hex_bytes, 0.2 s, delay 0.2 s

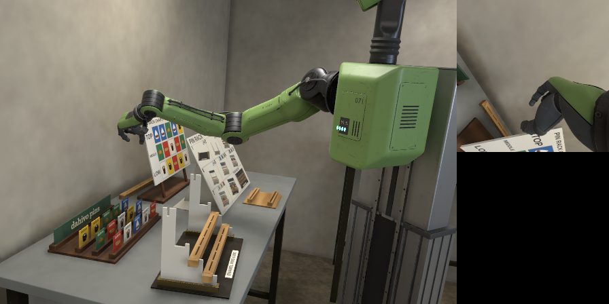R -310 302 1369, 10 74 66, -97 -8 24, 18, tips 20 20 125, 21 72 126, 6 34 76, -9 33 67. Base. Camera 552, 2 23 97, 100 -7 0

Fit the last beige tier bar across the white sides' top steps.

8B37E98B6800800800D0E800800800800800800800800800800800800800800800
